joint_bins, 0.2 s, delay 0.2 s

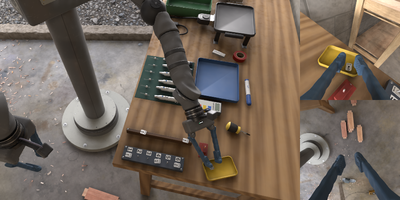R joints 84 58 -79 89 -134 119 -45, 560 -390 182, 0 0 -100, 58 -81 0, 23. L joints 69 0 -96 24 -141 11 45, 881 33 41, 84 -28 -47, -32 -95 0, 21. Camera 925 -314 803, -41 39 -83, 67 74 1

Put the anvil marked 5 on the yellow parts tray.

128 128 128 128 128 128 128 48 151 143 119 164 155 168 103 123
